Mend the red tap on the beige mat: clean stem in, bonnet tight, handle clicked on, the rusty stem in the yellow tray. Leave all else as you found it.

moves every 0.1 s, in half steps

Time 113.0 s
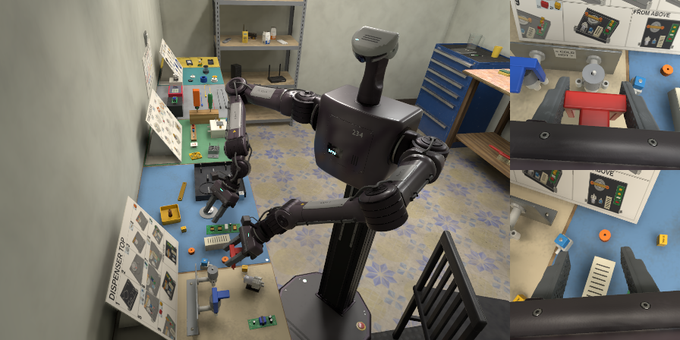C535 R464717477449578464442500581055e490630570 L483718431425565487482500598054e583628392

hold
hold
hold
hold
L503498502
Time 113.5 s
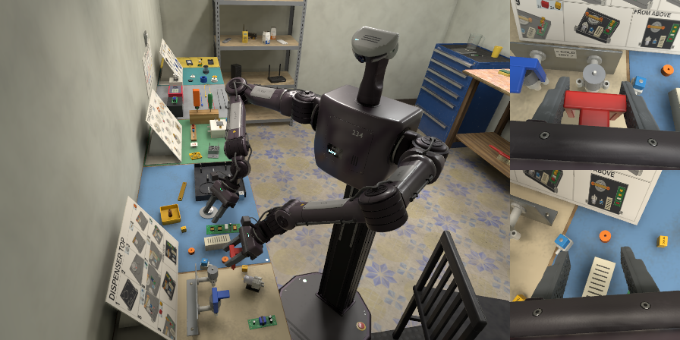C535 R464717476449578464441499581055e490630570 L483718431425565487482500598054e583628392

hold
hold
L482506494
L457510492
L438516490
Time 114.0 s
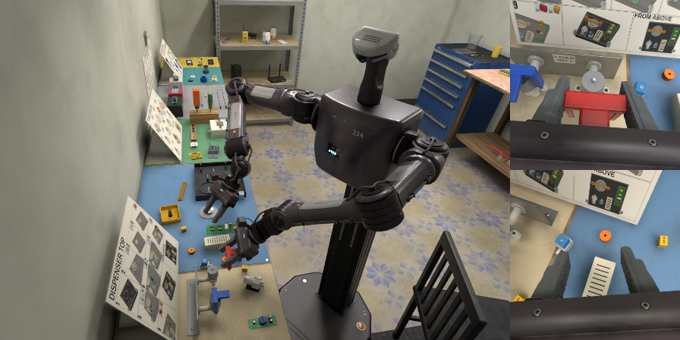C535 R464717476449578464442499581055e490630570 L478719430425565487482500598054e580629394

L432520489
L451530490
L477538494
L497540498
L506534499
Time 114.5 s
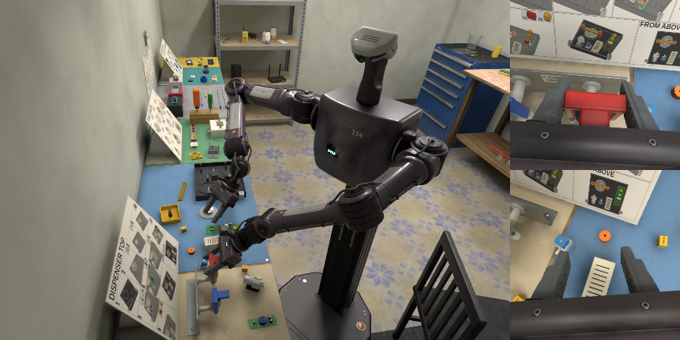C535 R464717476449578464442499581055e490630570 L466728428425565487482500598054e574637402

L506522499
hold
hold
hold
L506502499
